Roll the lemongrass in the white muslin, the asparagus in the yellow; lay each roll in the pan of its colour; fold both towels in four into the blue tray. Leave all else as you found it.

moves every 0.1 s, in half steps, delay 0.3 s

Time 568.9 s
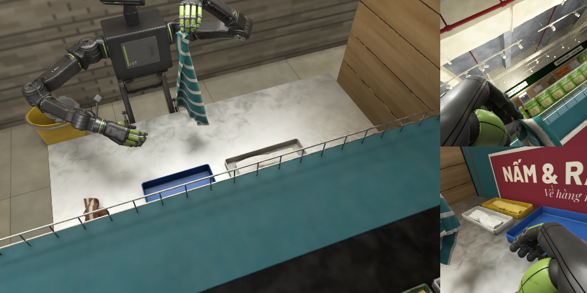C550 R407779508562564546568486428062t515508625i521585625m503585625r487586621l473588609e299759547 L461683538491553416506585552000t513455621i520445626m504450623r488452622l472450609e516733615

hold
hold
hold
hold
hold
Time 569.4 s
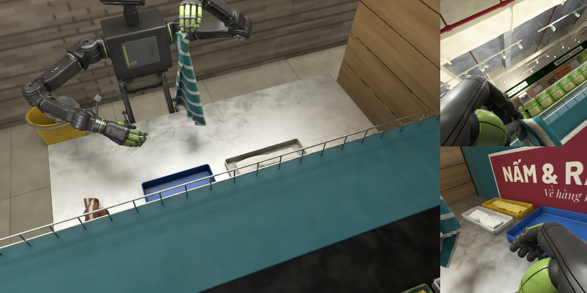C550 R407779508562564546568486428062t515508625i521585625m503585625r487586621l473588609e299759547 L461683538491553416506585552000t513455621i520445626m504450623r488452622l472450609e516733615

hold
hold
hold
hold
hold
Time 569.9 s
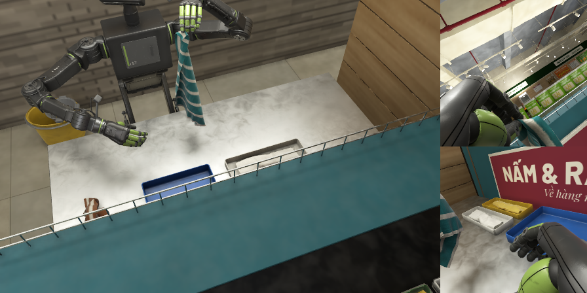C550 R407779508562564546568486428062t515508625i521585625m503585625r487586621l473588609e299759547 L461683538491553416506585552000t513455621i520445626m504450623r488452622l472450609e516733615

hold
hold
hold
hold
hold
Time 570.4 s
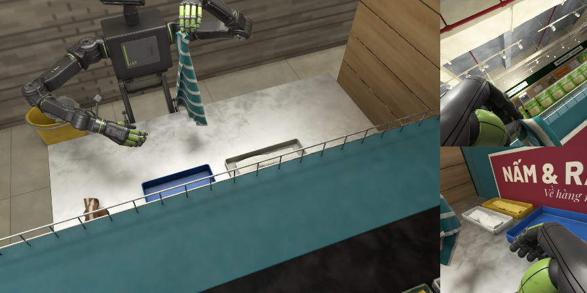C550 R407779508562564546568486428062t515508625i521585625m503585625r487586621l473588609e299759547 L461683538491553416506585552000t513455621i520445626m504450623r488452622l472450609e516733615

hold
hold
hold
hold
hold
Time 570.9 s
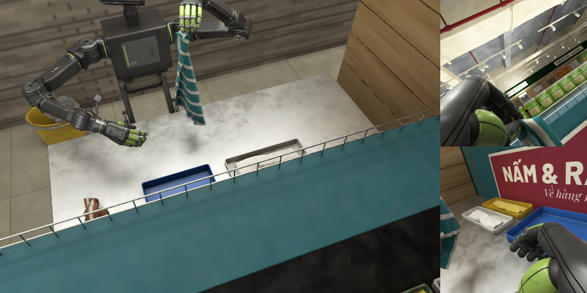C550 R407779508562564546568486428062t515508625i521585625m503585625r487586621l473588609e299759547 L461683538491553416506585552000t513455621i520445626m504450623r488452622l472450609e516733615

hold
hold
hold
R508492506500498500500e510508494 L501498503499502502500
R517486511500494500500t500501500i500499500m501500500r501499500e516512490 L501498503499506502500
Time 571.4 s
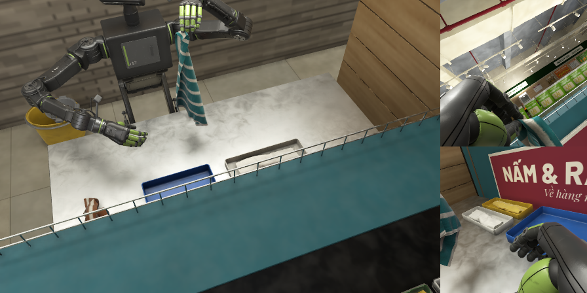C550 R407779508562564546568486428062t515508625i521585625m503585625r487586621l473588609e299759547 L461683538491553416506585552000t513455621i520445626m504450623r488452622l472450609e516733615

R527482517501490498500m501499500e525518486 L504500502500512500500
R534476518504490497500r500499500l500499500e532514483 L504498502500514500500
R541474521503488499500t500505500i499497500m500498500e534506482 L504498502499516502500
R543470525501486498500t500499500i500499500m499500500r500499500l500498500 L503500499497518501500
R544468523502486496500t500504500i500497500m500498500 L502498501497518501500
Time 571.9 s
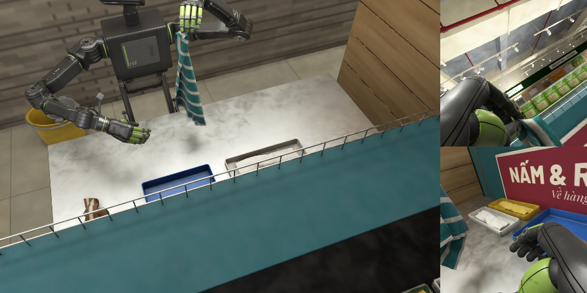C550 R412776510559562551572486432061t515509625i521584625m504585625r488585621l473587609e304761544 L461683537484553416510585552000t513455621i520445626m504450623r488452622l472450609e517735616

R544470523504484497500t500500499i500499500m500499500r500498500 L502498501497518501500
R545468526504484497500t500505500i500497500 L502498501500518500500
R546468524502486496500t499500500i500499500r500498500l500499500 L503498499500518500500
R544470523501486498500m500498500 L502498501497518501500
R542470524503486499500t500501500m500499500l500498500e553502485 L502498501497516501500
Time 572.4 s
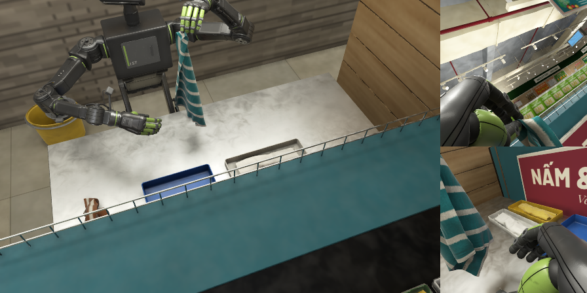C550 R423769516553560560580486442055t515512624i521582625m504583625r488583621l473585609e313761540 L462683537472551419517586549000t513455621i520445626m504450623r488452622l472450609e518738617

R540472523504486497500t501500500m500498500r500499500 L503498499499516502500
R536476521504488497500i500499500m500499500 L500498500499516502500
R527478517501492498500m500499500 L498498499500512500500
R519484512500494500500 L497498501498508499500
R510490507
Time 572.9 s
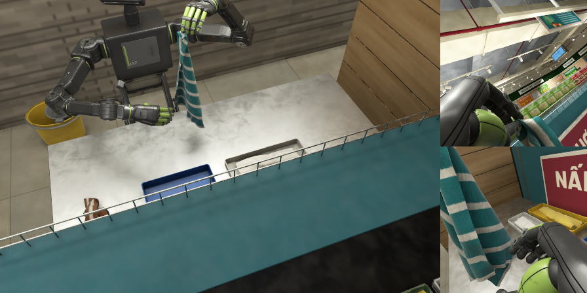C550 R435762522546558568587486453053t515513624i521581625m504581625r488582621l473583610e326761536 L462683536459550424523586545000t513455621i520445626m504450623r488452622l472450609e518742615

R503496504501498498500t499500500
hold
R497498501500500500500
hold
R496498503
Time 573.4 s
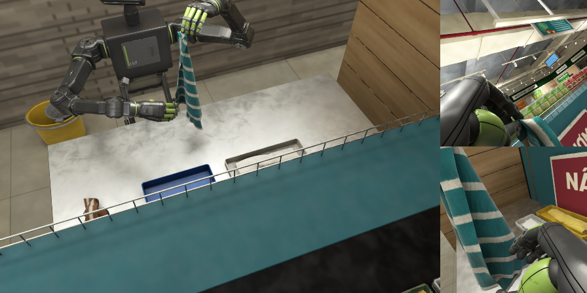C550 R439759524543557570589486456052t515513624i521580625m504581625r488581621l473583610e332760535 L462683536455550426525587543000t513455621i520445626m504450623r488452622l472450609e517743614

hold
hold
hold
hold
hold
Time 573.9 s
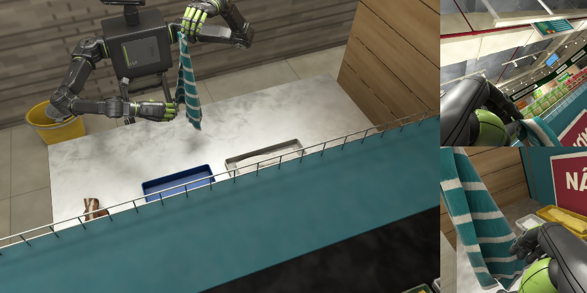C550 R439759524543557570589486456052t515513624i521580625m504581625r488581621l473583610e332759535 L462683536455550426525587543000t513455621i520445626m504450623r488452622l472450609e517743614

R497498501 L495498502
hold
hold
hold
hold
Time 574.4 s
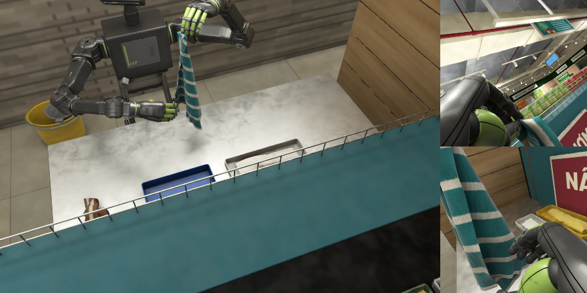C550 R439759524543557570589486456052t515513624i521580625m504581625r488581621l473583610e332759535 L462683536455550426525587543000t513455621i520445626m504450623r488452622l472450609e517743614

hold
hold
hold
hold
hold
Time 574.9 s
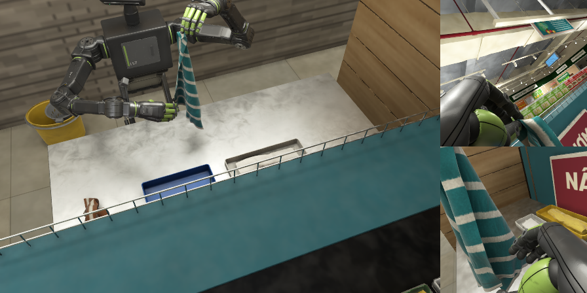C550 R438759524543557570589486456052t515513624i521580625m504581625r488581621l473583610e332759535 L462683536455550426525587543000t513455621i520445626m504450623r488452622l472450609e517743614

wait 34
R501504507t500501500m500499500r500499500
R505510516r500498500l500498500
R511518526t501505500i500497500m500498500r500498500
R516522533t500503500m500497500r500497500l500497500
R520526535t500504500m500498500
R520526535t500501500i500498500m500497500r500497500l500498500
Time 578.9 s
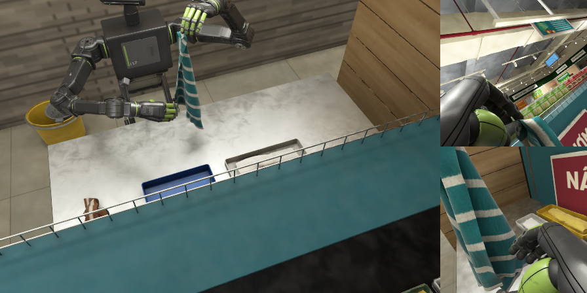C550 R440761526543557570589486456051t515514624i521580625m504580625r488580622l473582610e332761535 L462683536455550426525587543000t513455621i520445626m504450623r488452622l472450609e517743614

R519526537t500504500i500498500m500499500
R517524536t500499500i500500501l500498500
R512520529t500504500i500498500m500498500
R508512520t500499500i500499500m500499500
R503506511m500499500
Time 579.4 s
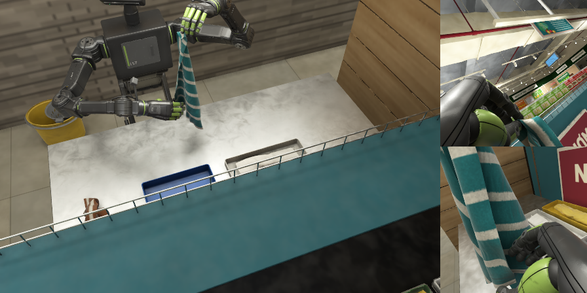C550 R445768534543557570589486456043t515518624i521576625m504576625r488577622l473579609e333764535 L462683536455550426525587543000t513455621i520445626m504450623r488452622l472450609e517743614

R500500504
hold
hold
hold
Rt500501500i500498500m500499500r500499500
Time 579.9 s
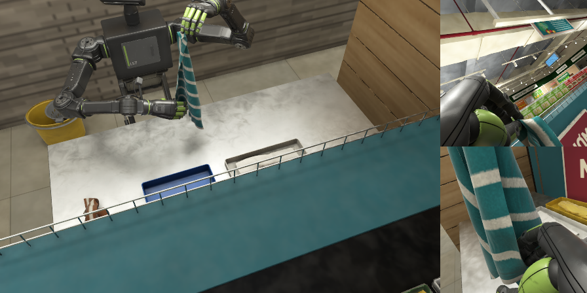C550 R447771539543557570589486456042t515518624i521575626m504575625r488576622l473577609e333765535 L462683536455550426525587543000t513455621i520445626m504450623r488452622l472450609e517743614

Rt500505500i500494500m500495500r500495500l500497500
Rm500495500
Rt500505500i500494500m500495500r500495500l500496500
Rt500504500i500494500m500495500r500495500l500496500
Rt500504500i500494500m500495500r500495500l499496500
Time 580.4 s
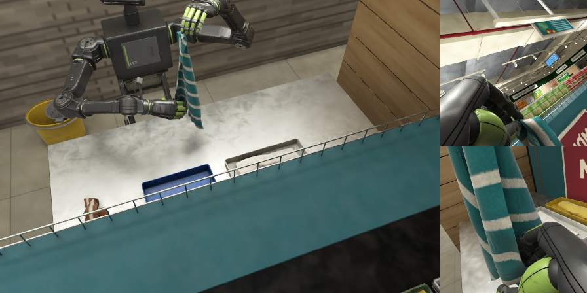C550 R447771538543557570589486456036t515521625i521571626m504572625r488573622l473576609e333765535 L462683536455550426525587543000t513455621i520445626m504450623r488452622l472450609e517743614

Rt500505500i500494500m500495500r500495500l499496500
Rt500505500i500494500m500495500r500495500l500495500
Rt500505500i500494500m500495500r500495500l500495500
Rt500505500i500494500m500495500r500495500l500494500
Rt500505500i500494500m500495500r500495500l500494500
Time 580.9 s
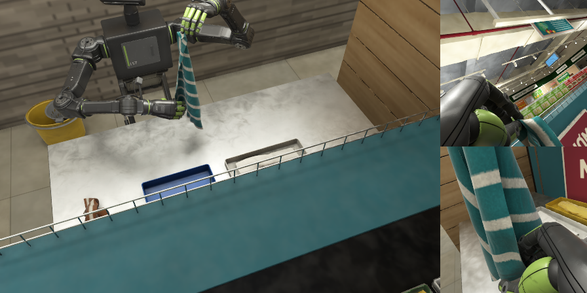C550 R447771538543557570589486456021t515528625i521562626m504564625r488565622l472569609e333765535 L462683536455550426525587543000t513455621i520445626m504450623r488452622l472450609e517743614

Rt500505500i500493500m500495500r500495500l500494500
Rt500505500i500493499m500494500r500495500l500494500
Rt500505500i500493499m500494500r500495500l500494500
Rt500505500m500494500r500495500l500494500
Rt500507500m500494500r500495500l500494500
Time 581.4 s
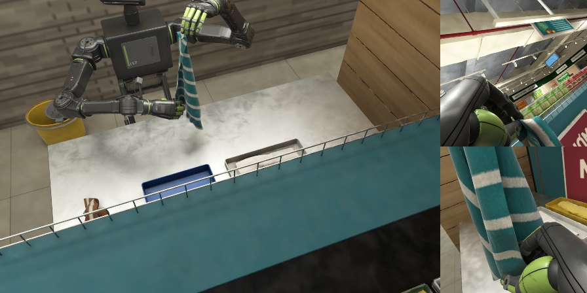C550 R447771538543557570589486456003t515536625i521551626m504555626r488556622l472559610e333765535 L462683536455550426525587543000t513455621i520445626m504450623r488452622l472450609e517743614

Rt500508499m500495499r500495500l500494500
Rt501517494i499491496m500496497r500495500
Rt503529488i498485494m500493496
Rt504536483i497480491m501491495
hold
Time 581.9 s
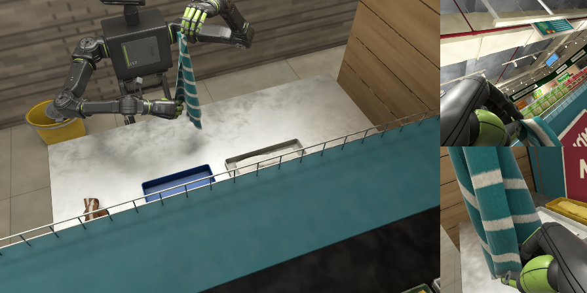C550 R447771538543557570589486456000t515538626i522550626m504549626r488549622l472550610e333765535 L462683536455550426525587543000t513455621i520445626m504450623r488452622l472450609e517743614

Rt505534483 Lt505480491
hold
Li499517493m501504499
Li499518493
Lm500505498r500501500l500501500
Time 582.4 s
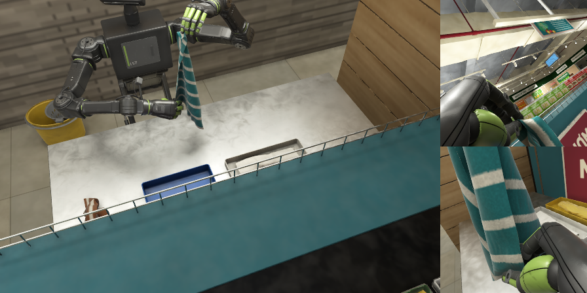C550 R447771538543557570589486456000t515539625i521549625m505549626r488547622l472549610e333765535 L462683536455550426525587543000t513455622i520444626m504450623r488452622l472450609e517743614

Lm500506497
Lt506479490i502519492
hold
hold
Li493511495
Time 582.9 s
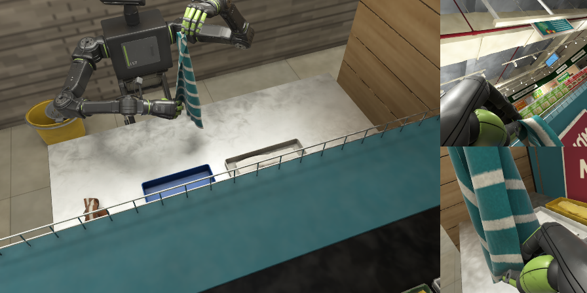C550 R447771538543557570589486456000t515539625i521549625m505549626r488547622l472549610e333765535 L462683536455550426525587543000t512455622i519444626m504450624r488453622l472451609e517743614

hold
Lm501507497
Lt503490495i496508496
Lt503491495
hold
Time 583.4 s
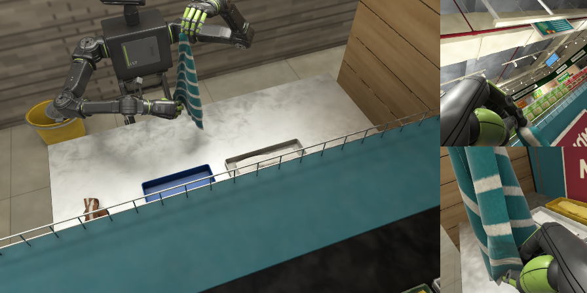C550 R447771538543557570589486456000t515539625i521549625m505549626r488547622l472549610e333765535 L462683536455550426525587543000t515444618i523455623m504449624r488453622l472451609e517743614

Li497508496r500496500l500498500
Ll501496500
Li498509496
Lt504493496i500509497m501506497l500498500
Lt503500499i501504499m501504498
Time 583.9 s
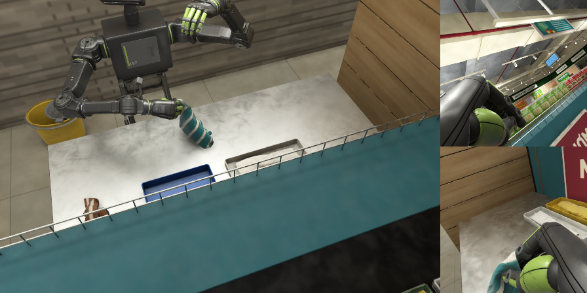C550 R447771538543557570589486456000t515539625i521549625m505549626r488547622l472549610e333765535 L462683536455550426525587543000t513444618i521454623m503449625r488451621l472450609e517743614

Lt501508502i501500500m501502499
Lt499512504i499497501m500500501
Li500497502
hold
Lt499510503i501497501
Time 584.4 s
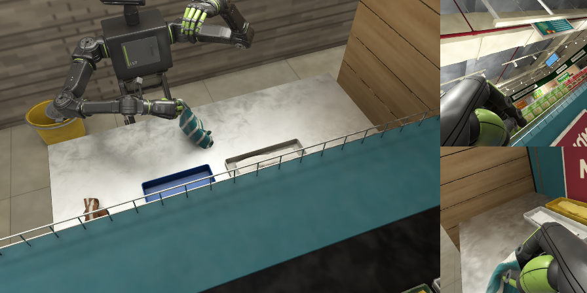C550 R447771538543557570589486456000t515539625i521549625m505549626r488547622l472549610e333765535 L462683536455550426525587543000t514446617i523454624m504450624r488449622l472447609e517743614

Lt498510503i501498501
Li502497501
Lt497510502
hold
Li502496501
Lt496510503i502495502
Li503494502
Lt496510503
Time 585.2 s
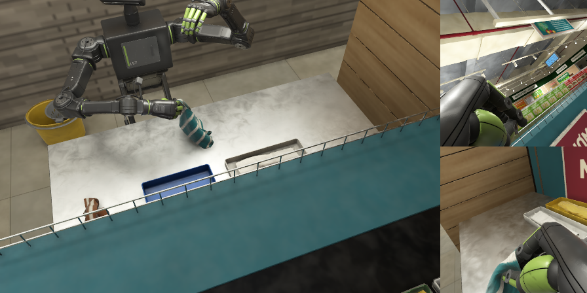C550 R447771538543557570589486456000t515539625i521549625m505549626r488547622l472549610e333765535 L462683536455550426525587543000t514449616i523454624m503452625r488449622l472447609e517743614

R491494500498504499500 L498502504503498499500
R482490500494506499500 L497510505503492499500i502495502
R473484500487510500500 L497518510504486497500t495508502m500497501
R467478499484512501500 L496524512505480496500t494515503i500498500
R459474497482514500500e448460509 L497528514506476497500i500499500
R454474497481518501500 L497534514508474497500t494514504i499499501
